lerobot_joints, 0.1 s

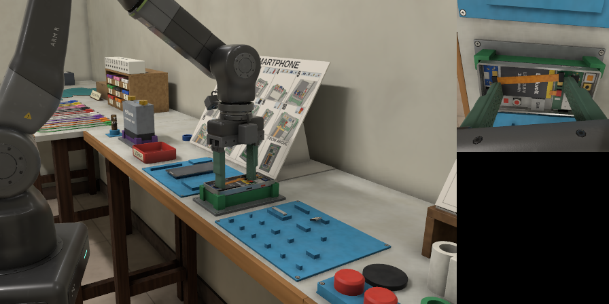R joints -18 28 99 -3 53 -103, 478 57 45, 0 -4 -100, 85 53 -2, 72. Torso joints 345. Camera 340 -779 333, 14 95 -27, 99 -14 0
{"j1.pos": -17.8, "j2.pos": 28.1, "j3.pos": 99.3, "j4.pos": -2.6, "j5.pos": 53.1, "j6.pos": -102.7, "grip.pos": 65, "t1.pos": 345.4}

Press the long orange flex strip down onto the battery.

{"j1.pos": -17.5, "j2.pos": 27.9, "j3.pos": 99.3, "j4.pos": -2.0, "j5.pos": 53.1, "j6.pos": -103.3, "grip.pos": 65, "t1.pos": 345.4}
